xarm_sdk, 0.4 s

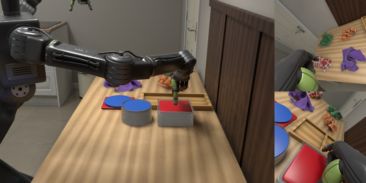R 607 -263 115, -3 3 -100, 49 87 2, 72, tips 15 -12 123, 15 106 124, 6 43 74, -10 40 66, -22 39 60. L 398 371 445, 0 0 -100, -100 0 0, 70, tips 15 12 123, 15 -104 124, 6 -43 77, -10 -39 71, -21 -38 67. Base. Camera -47 -1216 591, 41 83 -37, 90 -44 0
right.set_servo_cartesian([607.1, -263.4, 115.3, 179.0, -2.3, 150.9])
right.set_gripper_position(637)
right.move_thumb(15.3, -12.4, 122.8)
right.move_index(15.5, 105.8, 123.6)
right.move_middle(6.0, 43.2, 74.1)
right.move_ring(-10.0, 40.1, 66.3)
right.move_little(-21.5, 39.0, 59.8)
left.set_servo_cartesian([398.3, 371.5, 445.3, 179.9, -0.1, -90.0])
left.set_gripper_position(620)
left.move_thumb(14.8, 11.6, 123.2)
left.move_index(15.1, -103.6, 124.4)
left.move_middle(6.2, -43.2, 76.8)
left.move_ring(-10.2, -39.3, 71.2)
left.move_little(-21.1, -37.8, 66.7)
base.move(0.0, 0.0, 0.0)

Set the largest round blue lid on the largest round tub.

right.set_servo_cartesian([604.0, -257.6, 115.1, 179.1, -2.8, 150.3])
right.set_gripper_position(446)
right.move_thumb(15.3, 4.6, 124.8)
right.move_index(15.5, 93.8, 125.6)
right.move_middle(5.9, 43.1, 74.0)
right.move_ring(-10.1, 39.7, 66.5)
right.move_little(-21.0, 38.6, 60.2)
left.set_servo_cartesian([398.7, 363.4, 434.2, 179.6, -0.5, -89.0])
left.set_gripper_position(485)
left.move_thumb(14.8, 2.0, 124.1)
left.move_index(15.0, -91.6, 125.4)
left.move_middle(5.8, -43.6, 73.9)
left.move_ring(-10.2, -40.2, 66.4)
left.move_little(-21.1, -39.2, 59.3)
base.move(0.0, 0.1, 0.0)
